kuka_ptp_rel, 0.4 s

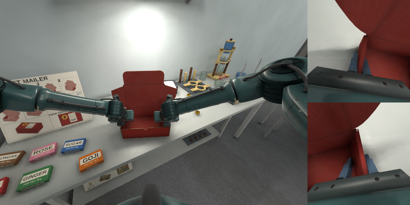R joints 102 18 -126 98 57 -54 96, 548 -64 27, 56 1 -83, 4 -100 1, 37. L joints 100 31 -123 103 54 -55 93, 553 144 27, 56 2 -83, 6 -100 1, 9. Torso joints 291. Base. Camera 114 -1 473, 80 -1 -60, -2 -100 0

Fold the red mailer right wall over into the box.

R: PTP_REL {A1 0.27, A2 1.77, A3 -0.37, A4 1.11, A5 -0.75, A6 0.36, A7 -0.30}
R: GRIP(18.3)
L: GRIP(0.0)
